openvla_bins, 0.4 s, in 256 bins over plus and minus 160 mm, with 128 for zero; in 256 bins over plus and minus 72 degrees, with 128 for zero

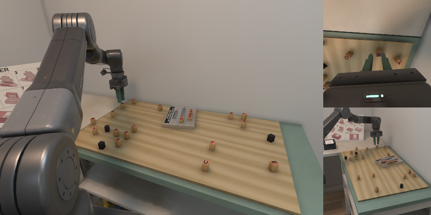R -221 -45 995, 4 92 40, 28 -40 88, 25. Camera 423, -4 -91 -41

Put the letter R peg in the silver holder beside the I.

128 129 129 128 128 128 57
